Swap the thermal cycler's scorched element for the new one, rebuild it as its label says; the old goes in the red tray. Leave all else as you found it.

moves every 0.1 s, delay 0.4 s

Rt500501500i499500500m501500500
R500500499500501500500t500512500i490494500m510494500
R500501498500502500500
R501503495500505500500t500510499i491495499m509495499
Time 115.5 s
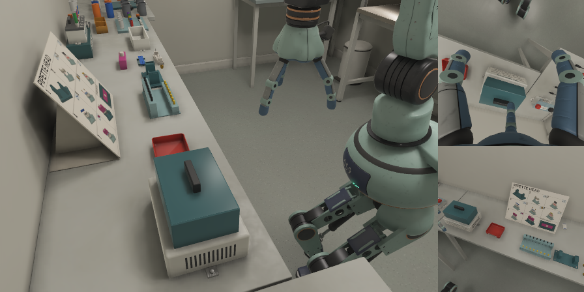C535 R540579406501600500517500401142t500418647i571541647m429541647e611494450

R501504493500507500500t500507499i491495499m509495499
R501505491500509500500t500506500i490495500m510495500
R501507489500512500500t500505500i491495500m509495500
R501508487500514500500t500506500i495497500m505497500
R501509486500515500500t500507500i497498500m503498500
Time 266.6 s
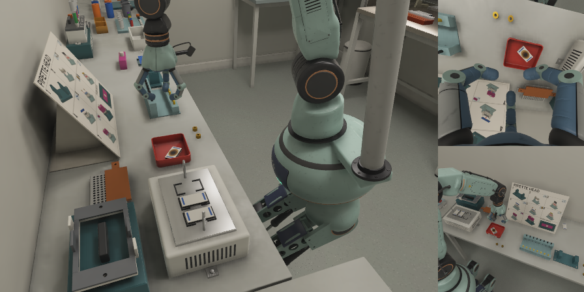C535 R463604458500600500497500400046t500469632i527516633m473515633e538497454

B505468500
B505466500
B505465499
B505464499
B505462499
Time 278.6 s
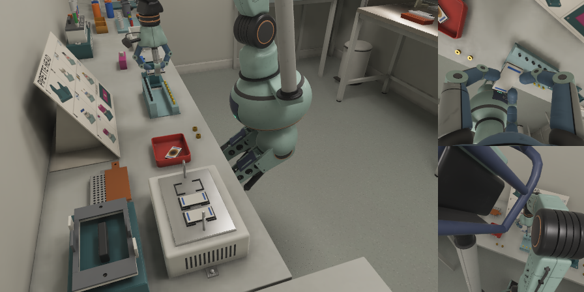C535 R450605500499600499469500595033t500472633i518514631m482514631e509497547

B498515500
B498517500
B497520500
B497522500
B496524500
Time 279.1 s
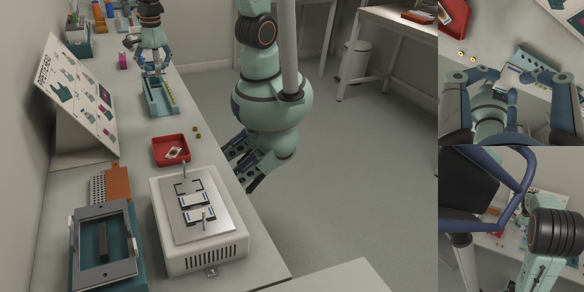C535 R452605496499600499469500595033t500472633i518514631m482514631e511497542

B496527500
B496529500
B496531500
B495533500
B495534500
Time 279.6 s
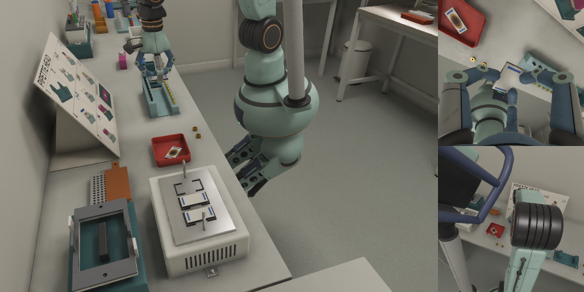C535 R455605484500600499469500595033t500472633i518514631m482514631e514497530

B495536499
B495537499
B494538500
B494538500
B494538500
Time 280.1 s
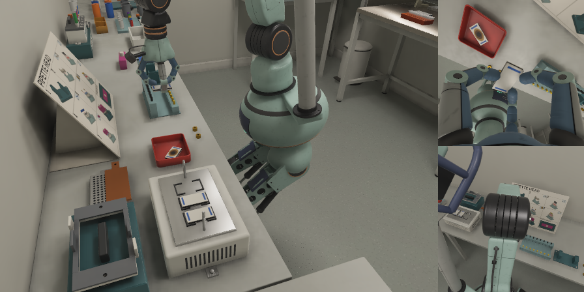C535 R461605467499600499469500595033t500472633i518514631m482514631e520497512

B495539500
B495539500
B494540500
B494539500
B494539500
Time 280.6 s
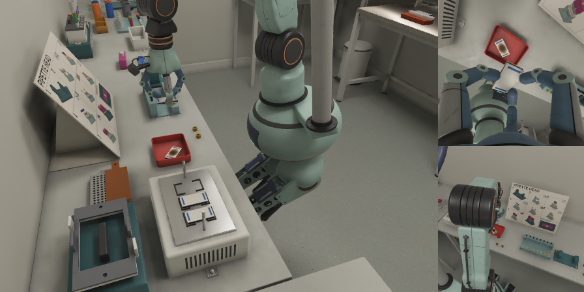C535 R467605447499600499469500595033t500472633i518514631m482514631e526497492

B495538500
B495537500
B495535500
B495534499
B495532499
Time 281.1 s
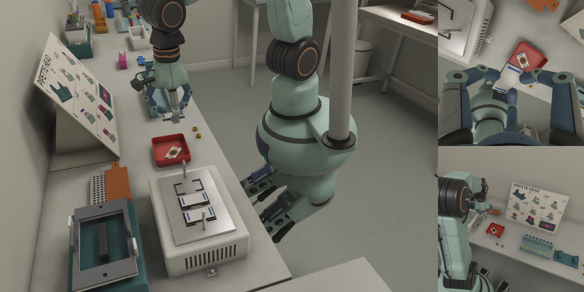C535 R473605426499600499469500595033t500472633i518514631m482514631e533497471

B495531500
B496529500
B496527500
B496524500
B497522500
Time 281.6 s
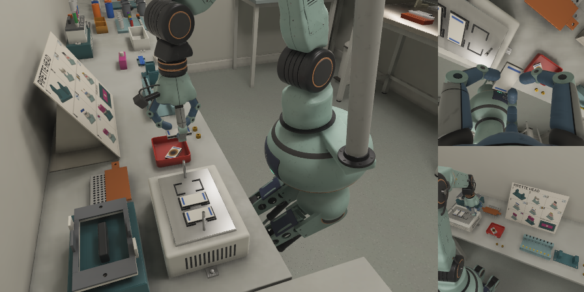C535 R478605410499600500469500595033t500472633i518514631m482514631e537497457

B497520500
B498517500
B498514500
B498511500
B499509500
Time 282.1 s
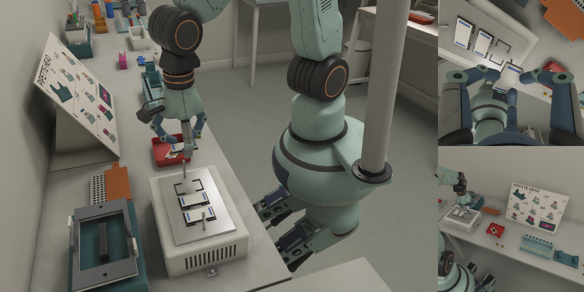C535 R483605395499600500469500595033t500472633i518514631m482514631e542497441

B499506500
hold
hold
hold
hold
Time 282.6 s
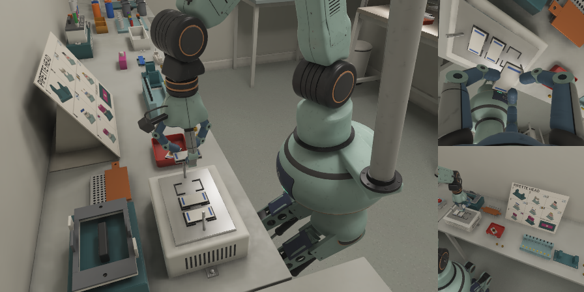C535 R485605389499600500469500595033t500472633i518514631m482514631e544497435

hold
hold
R499506503500500498500
R498514505500499497500
R498520504
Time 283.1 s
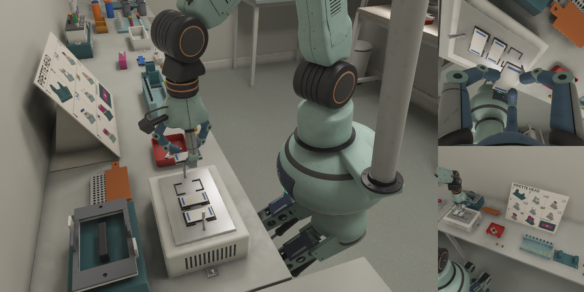C535 R485605389499600499469500595033t500472633i518514631m482514631e544497435

R499522502500500499500
R499522501
R499520500
R500519500
R500519500
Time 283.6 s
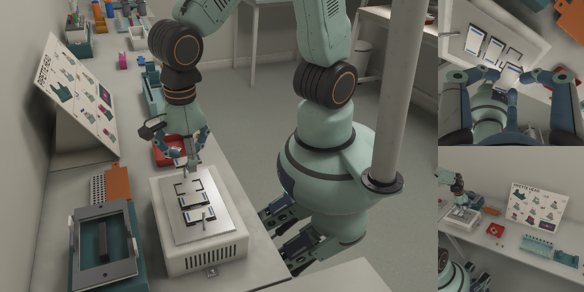C535 R485611390502600500469501595033t500472633i518514631m482514631e539498433

R500517500
R500514500
R500508500
hold
R500500500
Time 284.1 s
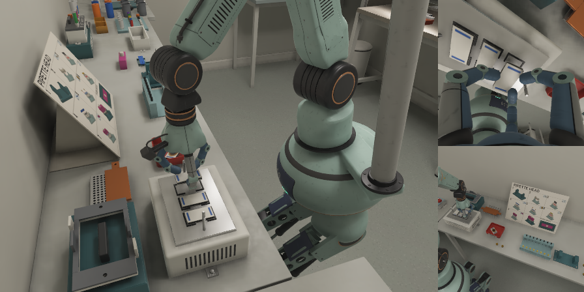C535 R484621390503600500469501595033t500472633i518514631m482514631e535501430

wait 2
R500501501
R501502502
R501502501
R500502500
R500502500
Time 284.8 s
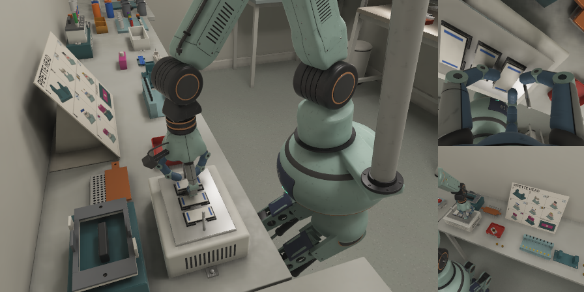C535 R484626391503600500469501595033t500472633i518514631m482514631e533502428

hold
R499501501
R497501501
hold
R499501500
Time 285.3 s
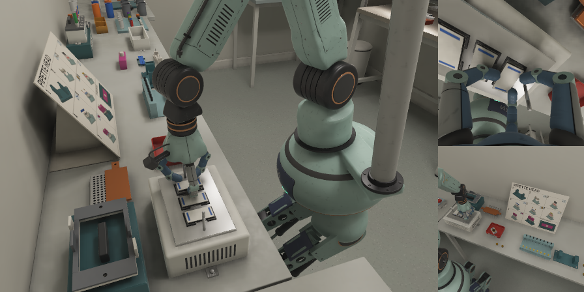C535 R485627391503600500469501595033t500472633i518514631m482514631e532502428

hold
hold
R500501500501500500500
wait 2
R500500501i498496498
Rt500505497i500497499m500497499
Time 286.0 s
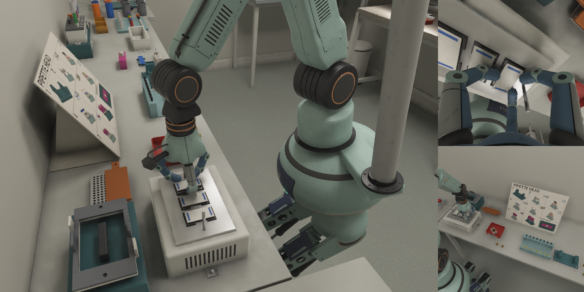C535 R484627391503600499469501595033t500472633i518513631m482514630e532502428

R500500500t500502499i504499501m496499501
Rt500499500i507501502m493501502
Ri507501502m493501502
Ri506501501m494501501
Rt500497501i499499500m500499500
Rt500501499i493496497m507496497
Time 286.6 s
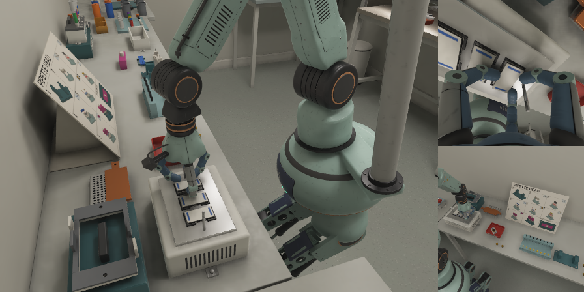C535 R484627391503600500469501595037t500471633i521514632m479514632e532502428

Rt500504498i489494495m511494495
R500500500t500503498i495497497m506497497
R500499500t500500499i503501501m497501501
Rt500499500i509503502m491503502
R500498499i509504503m491504503
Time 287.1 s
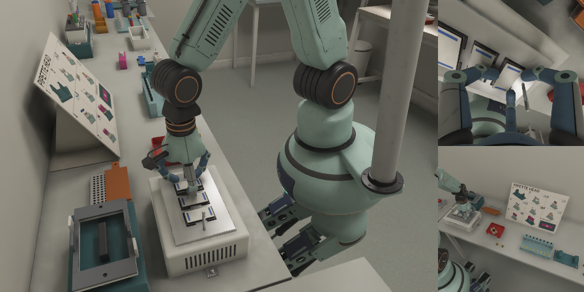C535 R484627391503600500469501595035t500470633i520512631m480512631e532502428

R500497499t500499501
R500497500i502501501m497501501
R500495501i501500500m499500500
R500493500
R500495500
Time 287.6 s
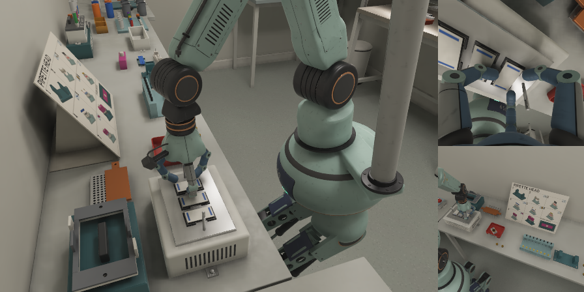C535 R484626391503600500469501595046t500469633i527516633m473516633e532502428

hold
hold
hold
hold
R500492500t500496506i511506514m490506514
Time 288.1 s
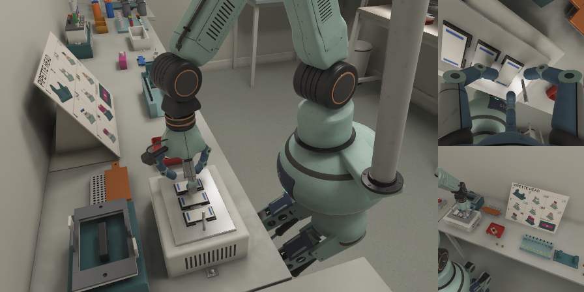C535 R484624391503600500469501595047t500469633i527516633m472516633e533501429

R500484500t500481513i521512514m481511513
R501479500t500470512i528517510m472517510
R500476500t500469506i523513502m477514502
R498473501500498500500m485509500
R495472502500495500500t500490499
R486477505500485500500
R477486509500475500500
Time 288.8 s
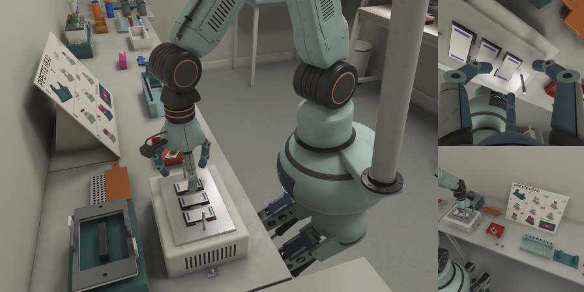C535 R484617391503600500469501595100t500445647i552530648m449530647e538499432

R470496511500468500500
R467504512499465500500
R466513513499464500500
R467519513500464501500
R467521512500464501500
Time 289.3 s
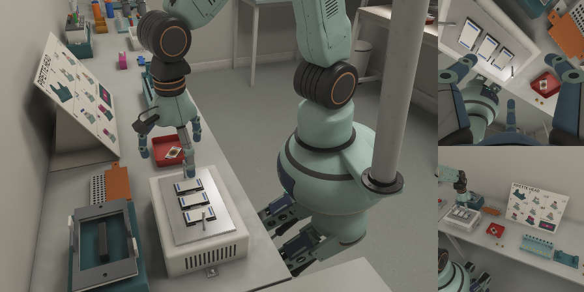C535 R477605394502600500444501583125t500430646i561535647m439535647e538499433

R467521511500465501500
R468523512500465501500
R468526512500465502500
R471530510500469502500
R477532509500475501500
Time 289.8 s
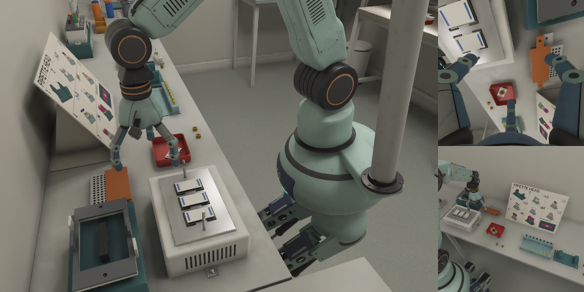C535 R458614401502600500404502529125t500430646i561535647m439535647e524506430

R485529506500483500500
R493521502500491501500
R498511501
hold
hold
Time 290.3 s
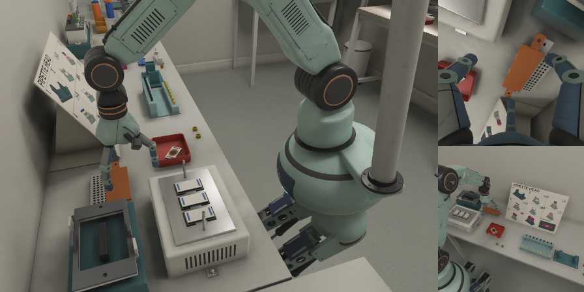C535 R443629406501600500403501474125t500430646i561535647m439535647e509516428

hold
Rt500525501i508505500m492504500
Rt500542501
Rt500538501i509505499m492505499
Rt500528498i507505498m492505498
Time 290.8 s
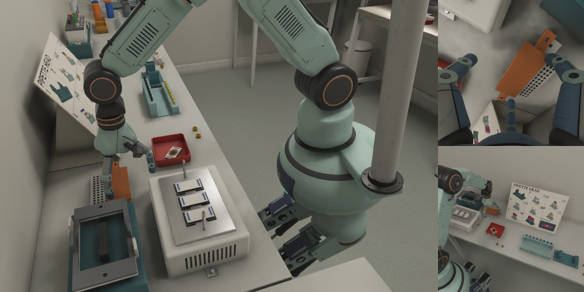C535 R442633407500600500405500470125t500430646i561535647m439535647e508517427

hold
Rt500507499i503502499
hold
hold
hold
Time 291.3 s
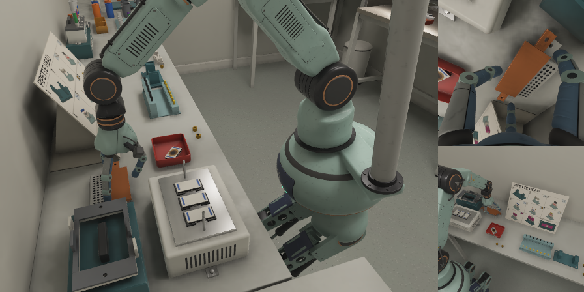C535 R442633407500600500405500470112t500477647i573542645m427542645e508517427

R502504501
R503508501
R502511501
R501512501
R501510500
R500506500
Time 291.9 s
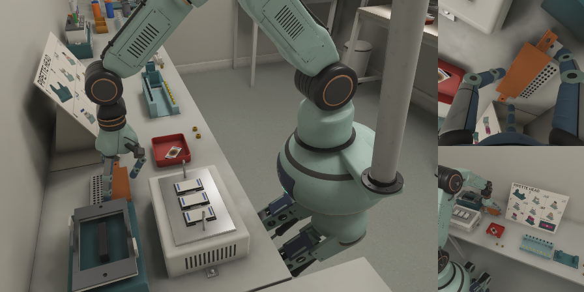C535 R443635407500600500405500470113t500481647i575544645m425544644e508517427

R500503500
hold
hold
hold
Rt500511500i495497501m506496502
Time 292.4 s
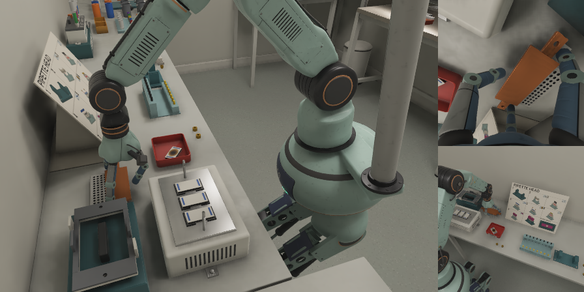C535 R443639407500600500405500470113t500481647i575544645m425544644e506519427

Ri493495503m508495503
Ri492495502m508495502
Rt500505499i491494502m509494502
Rt500509496i490494503m511493503
Rt500513493i487492504m514491504
Rt500516490i483490504m518489504
Rt500517490m519488505
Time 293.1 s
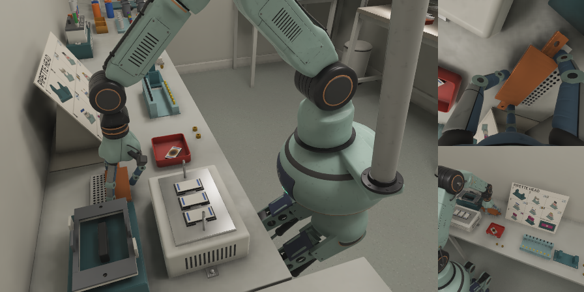C535 R443639407500600500405500470100t500489648i571541646m430541646e506519427

Rt500518490
hold
hold
hold
hold
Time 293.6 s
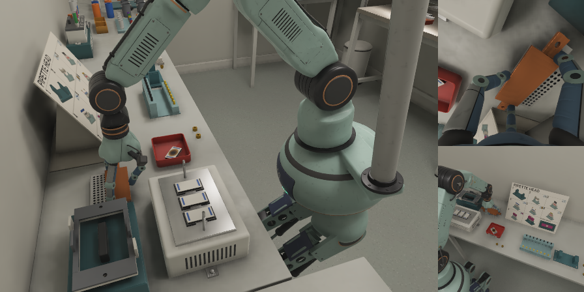C535 R443640407500600501405500470098t500492646i570542645m431541645e506519427

R499499500
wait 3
R500491500
R500482500
R500475500
R501471500
R502466499
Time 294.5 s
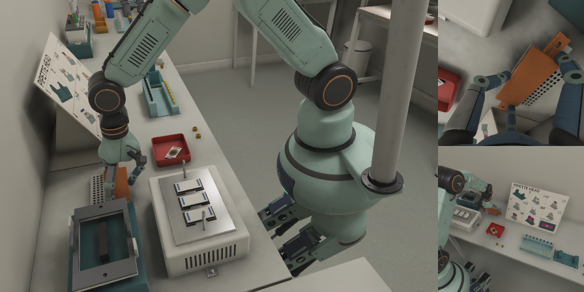C535 R443640407500600501405500470098t500492646i570542645m431542645e506519427

R505461498
R511459494
R518459490
R529468485
R537481481
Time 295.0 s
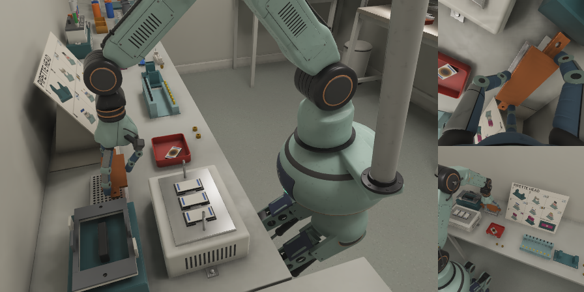C535 R443626407500600500405500470098t500492646i570542645m431542645e512514429

R543487477
R545488476499499499500
R546489476
R546491476
R548495474
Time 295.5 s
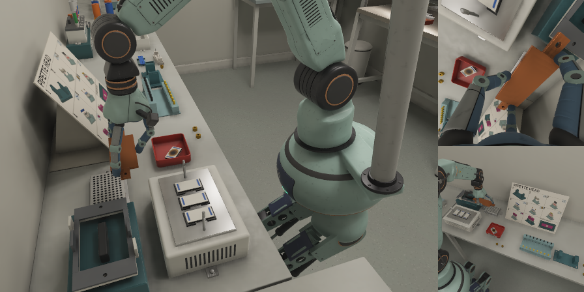C535 R458609399500600501405500470098t500492646i570542645m431542645e530503431

R546499475
R539506479500499500500
R531512483
R517515490
R506514497
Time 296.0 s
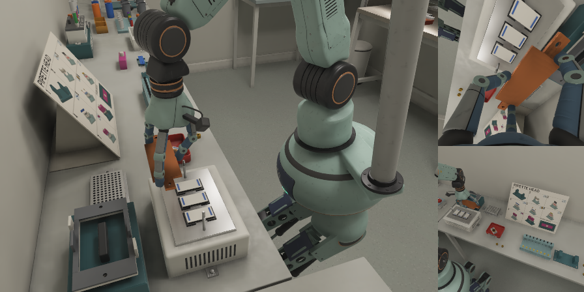C535 R484605386500600500405500469098t500492646i570542645m431542645e542497434

R500508500
hold
hold
hold
hold
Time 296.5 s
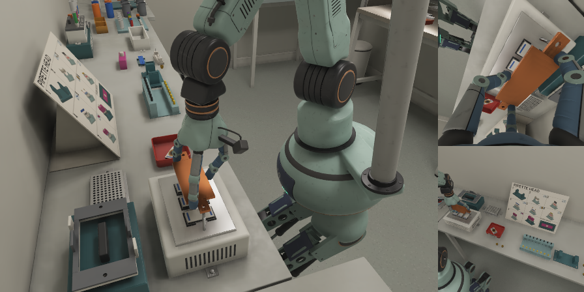C535 R495612380500600501405501468098t500492646i570542645m431542645e542498432

R501499501499500501500
R501500501499501501500
R501501501
R500501500
R500502500
R500502500
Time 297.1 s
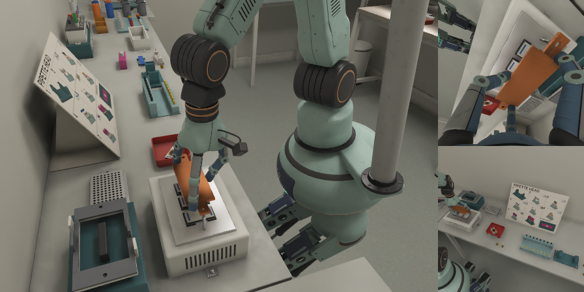C535 R495612380500600500405500468098t500492646i570542645m431542645e542498432

R500502500
R500501500
R500500500
hold
hold
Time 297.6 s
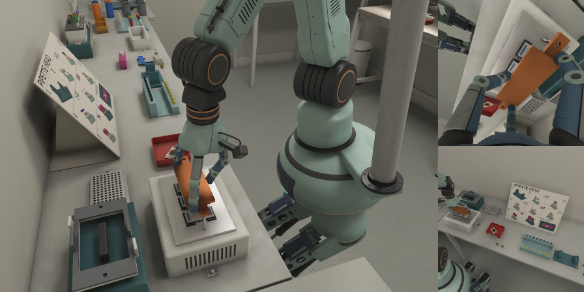C535 R495614380500600500405500469098t500492646i570542645m431542645e542498431

R500502500
R500506500
R500507500
R500505500
hold
hold
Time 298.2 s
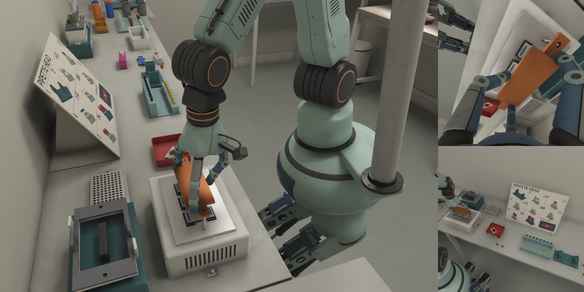C535 R495615380500600500405500469098t500492646i570542645m431542645e541498430

hold
R500504500
R500509500
R500512500
R500511500
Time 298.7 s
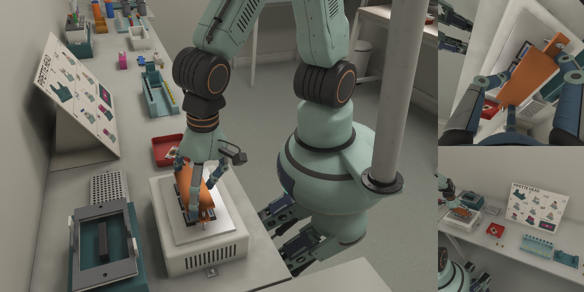C535 R495617380500600500405500469098t500492646i570542645m431542645e540499430

R500508500
R500505500
R500502500
hold
hold
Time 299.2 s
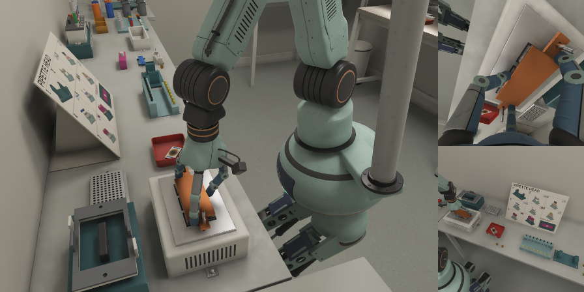C535 R495623380500600500405500469098t500492646i570542645m431542645e537500427

Rt500486499i510505495m490505495
Rt500488497i516509491m484509491
Rt500488497i519511488m481511488
R500501500t500493500i507504496m492505495
Rt500499503i497497504m503498503
